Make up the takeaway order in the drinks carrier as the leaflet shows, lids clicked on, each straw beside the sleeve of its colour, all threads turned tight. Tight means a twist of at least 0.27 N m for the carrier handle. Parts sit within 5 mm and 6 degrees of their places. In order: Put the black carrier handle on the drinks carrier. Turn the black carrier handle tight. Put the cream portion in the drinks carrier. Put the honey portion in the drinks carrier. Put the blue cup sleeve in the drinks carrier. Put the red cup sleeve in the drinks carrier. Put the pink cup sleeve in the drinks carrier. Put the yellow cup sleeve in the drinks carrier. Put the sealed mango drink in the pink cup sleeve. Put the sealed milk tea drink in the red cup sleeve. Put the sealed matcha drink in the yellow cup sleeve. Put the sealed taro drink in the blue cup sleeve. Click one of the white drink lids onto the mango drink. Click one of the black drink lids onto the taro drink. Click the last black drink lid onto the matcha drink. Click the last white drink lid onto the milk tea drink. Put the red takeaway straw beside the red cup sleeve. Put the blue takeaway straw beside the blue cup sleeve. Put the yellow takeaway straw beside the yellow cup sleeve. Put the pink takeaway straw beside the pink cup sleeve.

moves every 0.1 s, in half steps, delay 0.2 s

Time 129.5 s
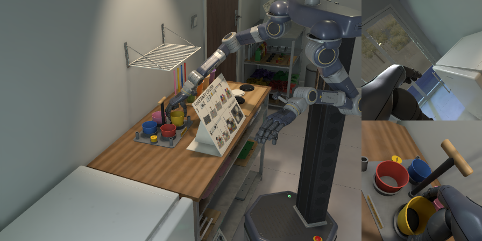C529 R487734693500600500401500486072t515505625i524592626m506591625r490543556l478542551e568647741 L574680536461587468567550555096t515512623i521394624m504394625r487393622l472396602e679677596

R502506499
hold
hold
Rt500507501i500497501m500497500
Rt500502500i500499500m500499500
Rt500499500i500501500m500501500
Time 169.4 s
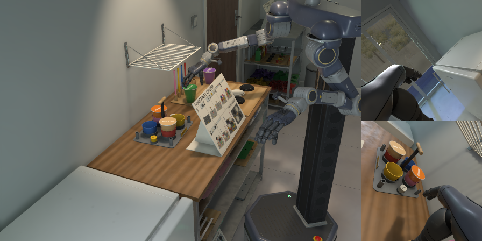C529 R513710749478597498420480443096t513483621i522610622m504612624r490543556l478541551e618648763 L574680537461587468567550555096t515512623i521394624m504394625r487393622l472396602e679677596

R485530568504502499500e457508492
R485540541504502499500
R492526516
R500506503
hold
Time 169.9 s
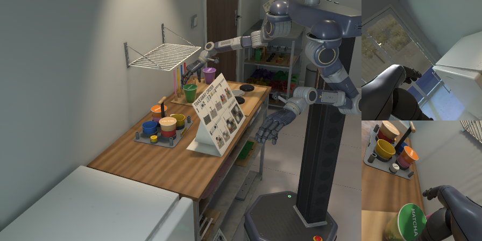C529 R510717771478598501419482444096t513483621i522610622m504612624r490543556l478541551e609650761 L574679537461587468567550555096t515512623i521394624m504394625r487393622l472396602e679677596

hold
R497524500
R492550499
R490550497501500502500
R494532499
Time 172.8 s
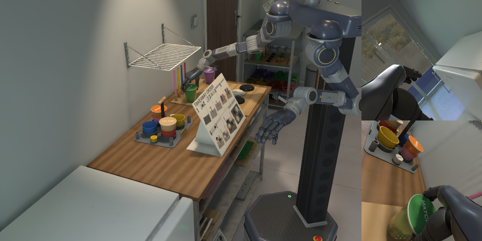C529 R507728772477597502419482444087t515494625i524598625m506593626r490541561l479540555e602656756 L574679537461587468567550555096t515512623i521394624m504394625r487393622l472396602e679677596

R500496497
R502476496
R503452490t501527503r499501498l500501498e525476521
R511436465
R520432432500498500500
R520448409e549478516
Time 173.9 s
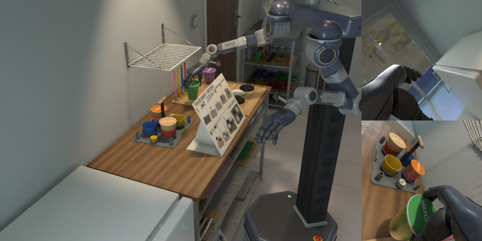C529 R511712747478597503420483443087t515494625i524598625m506593626r490542556l478542551e616647763 L575680537461587468567550555096t515512623i521394624m504394625r487393622l472396602e679677596

R467476403500494500500e435470502
R461488402500492500500e427482491
R460502403498490501500t500526503i497479502m501486499r500501500e422494480
R456512406498490501500
R453516411501490502500
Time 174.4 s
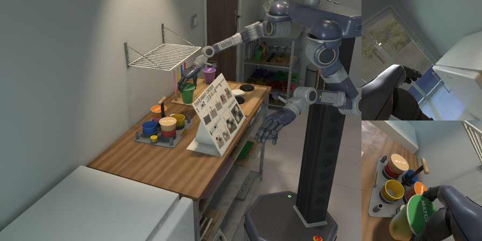C529 R502705720478598501423483439087t515494625i524598625m506593626r490542556l478542551e601639765 L574679537461587468567550555096t515512623i521394624m504394625r487393622l472396602e679677596

R452518414501490502500
R459520426498492501500e434514456
R469518443498494501500e451512464
R484510472e475508479
R497500492501500502500e493502493
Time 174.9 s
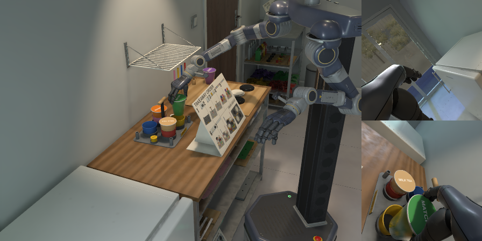C529 R488711696478598498429483432087t515494625i524598625m506593626r490543556l478542551e580641754 L574680537461587468567550555096t515512623i521394624m504394625r487393622l472396602e679676596

Rt499525503
hold
hold
hold
R506516498
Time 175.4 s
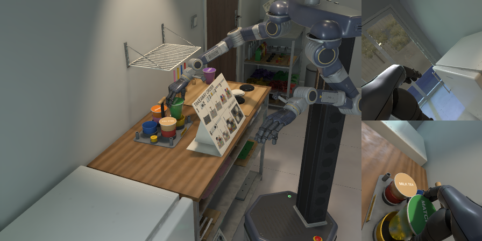C529 R486713692478597499430483431087t515494625i524598625m506593626r490543556l478542551e577643751 L574679537461587468567550555096t515512623i521394624m504394625r487393622l472396602e679676596

R510536497
R510552497
R506558498
R502546499e500532480
R502526499e498516487
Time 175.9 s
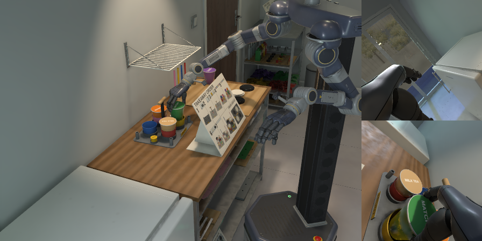C529 R487721692478598499430483431087t515494625i524598625m506593626r490543556l478542551e578648749 L574680536461587468567550555096t515512623i521394624m504394625r487393622l472396602e679676596

R502510499e498508494
R503500498e498502497
hold
hold
Rt498496499i500499501m500508500
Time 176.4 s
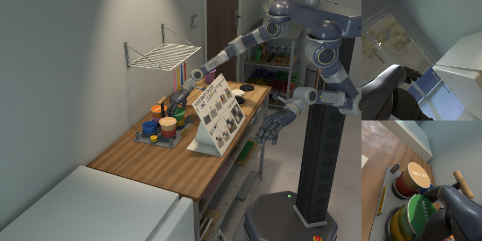C529 R487729692478597498430483431087t514494625i524598625m506593626r490543556l478542551e578653746 L574679537461587468567550555096t515512623i521394624m504394625r487393622l472396602e679677596

Rt497486495i500505499m501513499
Rt497481492i500506499m501513499
Rt498484493i501507499m501513498
R503500500t500495497i500504499m499508499
Rt501505502i499503499m498504500
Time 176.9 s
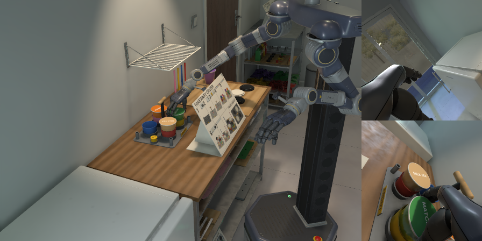C529 R487729692478597498430483431096t511482620i524603624m507605625r490543556l478542551e578653746 L574680536461587468567550555096t515512623i521394624m504394625r487393622l472396602e679676596

Rt501507503i498503499
Rt500507503i498501499
Rt500504502i499501500m499499500
Ri499501500
Rt501501501i500500501
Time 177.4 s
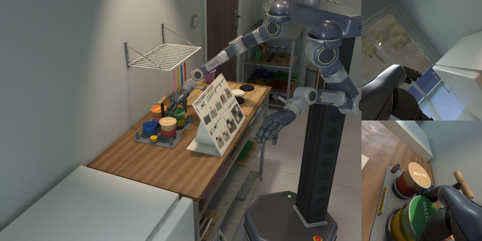C529 R487729692478597499430483431096t512482620i522609623m505612625r490543556l478542551e578653746 L574680536461587468567550555096t515512623i521394624m504394625r487393622l472396602e679676596

Ri499500500
R502496499t500499500
R504484499i500501500
R507468500
R508460504500506500500
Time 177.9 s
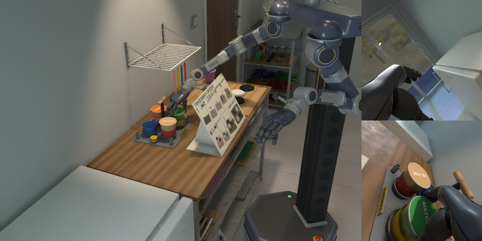C529 R487728692478597499430483431096t512483621i521610622m504611625r490543556l478542551e578653746 L574680536461587468567550555096t515512623i521394624m504394625r487393622l472396602e679676596

R508462514499512498500
R503476545496520498500i500502499e510472525
R500490579493528497500e526486526
R502498595493530497500e538498525
R505500600493528497500e541504522
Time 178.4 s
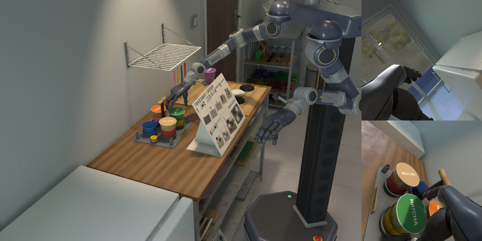C529 R488720699479598500422483440096t512483621i521608623m504611625r490543556l478542551e579645752 L574680536461587468567550555096t515512623i521394624m504394625r487393622l472396602e679677596

R510500599494526499500e542502521
R514498598497528500500e540498521
R523498597499530498500e541492522
R529498595499532498500e544488523
R537498592502534499500e550498518
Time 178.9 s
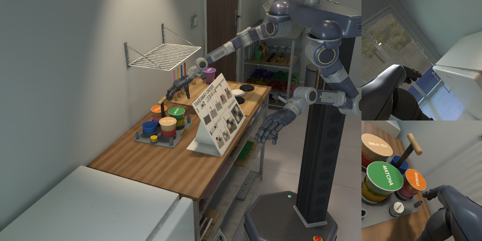C529 R490720727480598500408481465096t512483621i521608623m504611625r490543556l478542551e591645759 L574680537461587468567550555096t515512623i521394624m504394625r487393622l472396602e679676596

R540498587503534498500
R543498583504534499500
R543498583506534498500
R544498582505536496500
R543498580505536496500
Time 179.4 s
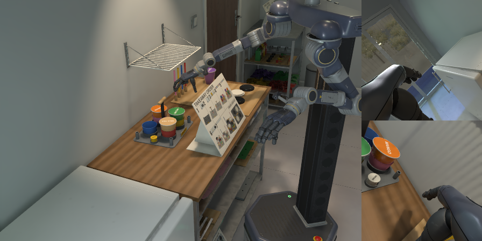C529 R501720753482598508402483496096t512483621i521608623m504611625r490543556l478542551e606647762 L574679537461587468567550555096t515512623i521394624m504394625r487393622l472396602e679677596

R543498583505534496500
R542500586505534496500e527512493
R542500588504534495500
R540498590504534495500
R540498590505534496500
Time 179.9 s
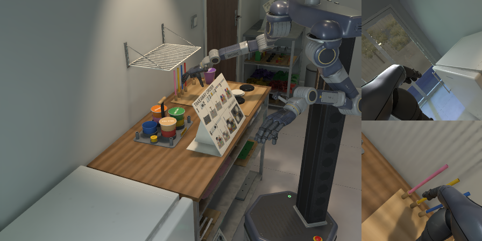C529 R512720777490598516405486529096t512483621i521608623m504611625r490543556l478542551e618655759 L574679537461587468567550555096t515512623i521394624m504394625r487393622l472396602e679677596

R538496591503532498500e502498503
R540494592503530498500e497490507
R538490591502530499500e495488506
R540486590502528499500
R542482588503526500500
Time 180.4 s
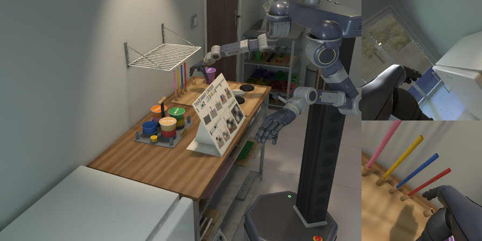C529 R523720803499598520418488557096t512483621i521608623m504611625r490543556l478542551e620655760 L574679537461587468567550555096t515512623i521394624m504394625r487393622l472396602e679677596

R545480586502526503500
R548478586502526503500
R549480585502526503500e495482511
R547488579504526505500e491484509
R536506560504526505500
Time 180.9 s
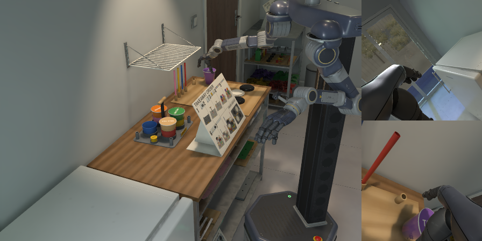C529 R535715828503598521436486576096t512483621i521608623m504611625r490543556l478542551e619651761 L574679537461587468567550555096t515512623i521394624m504394625r487393622l472396602e679676596

R521524536502522503500
R508520514501512502500
hold
hold
R503498498
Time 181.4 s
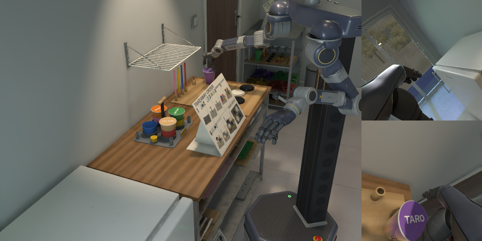C529 R542718840504598521451483586096t512483621i521608623m504611625r490543556l478542551e614650762 L574679537461587468567550555096t515512623i521394624m504394625r487393622l472396602e679677596

R504504499
R504526502
R502546503
R501544504
R502530503
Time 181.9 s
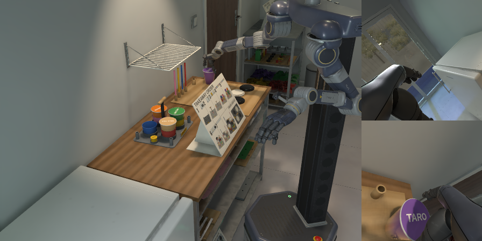C529 R542722841504598521451483586096t512483621i521608623m504611625r490543556l478542551e613651761 L575679537461587468567550555096t515512623i521394624m504394625r487393622l472396602e679677596

R503514500
Ri500503499
R503500498i501505498
Ri501505498
Rt503509503i502495502m502491500r500498510l501497508
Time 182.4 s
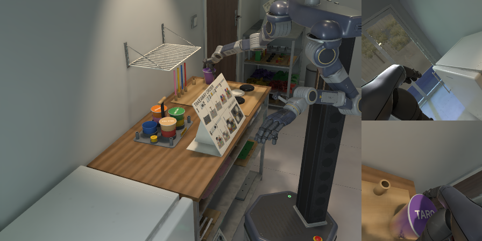C529 R542728842504598522451483586096t512483621i521610622m504611625r490543556l478542551e607653759 L574680537461587468567550555096t515512623i521394624m504394625r487393622l472396602e679677596

Rt503516503m502483500
hold
Rt501502501m501487500
Rt501510505i500489504m500497501
Rt500523506i499482505m500491500r500500498l500501498
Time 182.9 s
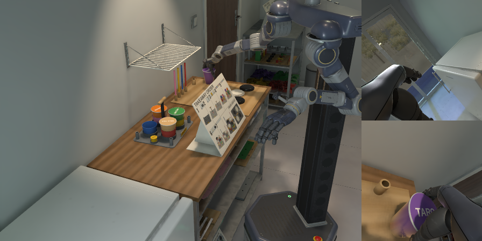C529 R542728841504598521451483586096t515488621i524611622m506600625r490541566l479539559e607653759 L574680536461587468567550555096t515512623i521394624m504394625r487393622l472396602e679677596

Rt499536505i499479505m500488500r500500497l501500497
Rt499535503i499477505m500484499l501500497
Rt499529501m500483499r500500497l501501497
Rt500525501i499478504m500482499r500500497l501500497
Rl500500498
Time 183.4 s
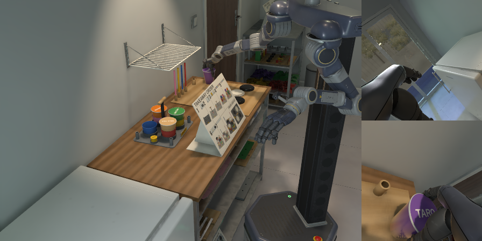C529 R542728842503598522451482585086t514500626i524605624m506597625r490541563l479539556e607653759 L574679537461587468567550555096t515512623i521394624m504394625r487393622l472396602e679677596

Rm500481499r500500497l500500498
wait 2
R503482498t499524501r500501498l500501498
R503464498
R500444500
R500440497r500501499l500501499e525478514
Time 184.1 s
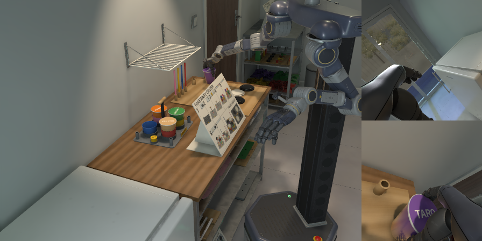C529 R543727842504598521451483586083t514501626i524602625m506596626r490541558l479540552e608653759 L574680537461587468567550555096t515512623i521394624m504394625r487393622l472396602e679677596

R502456496e515482511
Re504492505
Rr499501499l500501500
hold
hold
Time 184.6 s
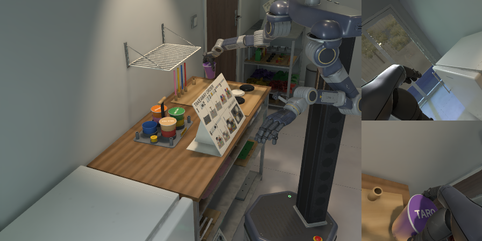C529 R543718842504598521451483586083t514501626i524602625m506596626r490542557l478541551e614650762 L574679537461587468567550555096t515512623i521394624m504394625r487393622l472396602e679677596

B503504499
B508512498
B514521497
B519529496
B523536494
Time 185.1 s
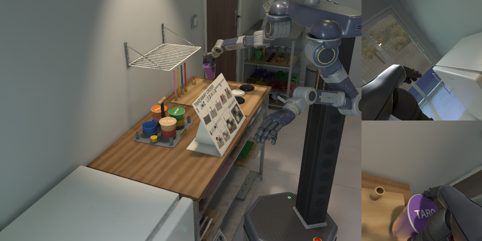C529 R542718840504598521452483586083t514501626i524602625m506596626r489543556l478542551e613650760 L573679534461586468567551554096t515512623i521394624m504394625r487393622l472396602e678677593

B527542493
B531547492
B534551492
B536554492
B536555491
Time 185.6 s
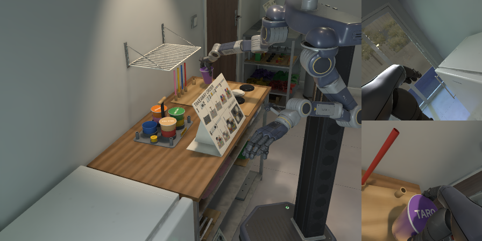C529 R536718816504598521454483587083t514501626i524602625m506596626r489543556l478542551e605650737 L559679510460587469569550553096t515512623i521394624m504394625r487393622l472396602e666677570

B536555491
Rt500523501i497481503m501482499 B535553492
B533551492
B531547492
B527541493
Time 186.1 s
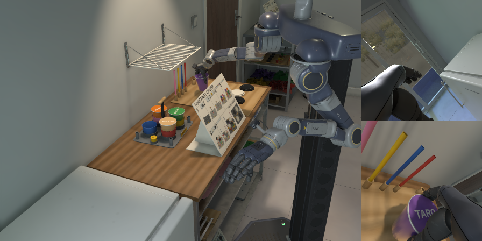C529 R526718786505598521456483588083t514501626i524602625m506595626r489543556l478542551e593650706 L539680480460587471570550550096t515512623i521394624m504394625r487393622l472396602e648677536

B523535494
Ri498483503m501483499 B518528496
B513520497
B508512498
hold
